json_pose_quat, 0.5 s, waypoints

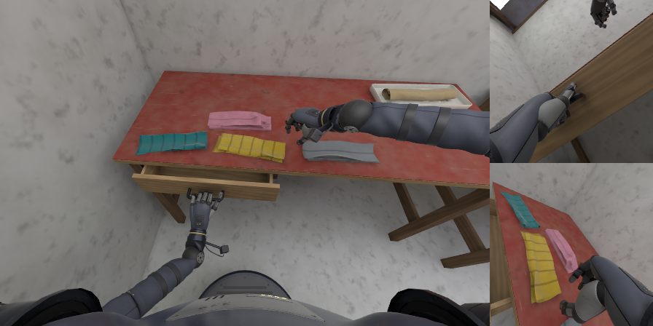R 574 -161 921, 14 10 -98, 81 56 17, 22, tips 15 21 124, 15 72 125, 7 44 74, -10 40 66, -22 40 59. L 470 135 675, 87 -10 -48, -48 4 -87, 0, tips 64 -97 78, 22 -52 76, 5 -51 76, -12 -50 75, -30 -60 87. Base. Head 0 54. Camera 124 0 1396, 58 0 -81, 0 -100 0
{"right": {"position": [0.574, -0.161, 0.921], "rotation": [0.040, 0.462, 0.883, 0.078], "gripper": 0.022, "thumb": [0.015, 0.021, 0.124], "index": [0.015, 0.072, 0.125], "middle": [0.007, 0.044, 0.074], "ring": [-0.010, 0.040, 0.066], "little": [-0.022, 0.040, 0.059]}, "left": {"position": [0.470, 0.135, 0.675], "rotation": [0.336, -0.580, 0.637, -0.381], "gripper": 0.000, "thumb": [0.064, -0.097, 0.078], "index": [0.022, -0.052, 0.076], "middle": [0.005, -0.051, 0.076], "ring": [-0.012, -0.050, 0.075], "little": [-0.030, -0.060, 0.087]}, "base": [0.000, 0.000, 0.000], "head": [0.001, 0.948]}

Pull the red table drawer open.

{"right": {"position": [0.573, -0.161, 0.922], "gripper": 0.021, "middle": [0.006, 0.044, 0.073], "little": [-0.021, 0.040, 0.059]}, "left": {"position": [0.459, 0.136, 0.671], "rotation": [0.343, -0.582, 0.631, -0.382], "thumb": [0.064, -0.096, 0.079], "index": [0.022, -0.051, 0.073], "middle": [0.005, -0.050, 0.070], "ring": [-0.012, -0.049, 0.071], "little": [-0.030, -0.058, 0.086]}, "head": [-0.001, 0.948]}
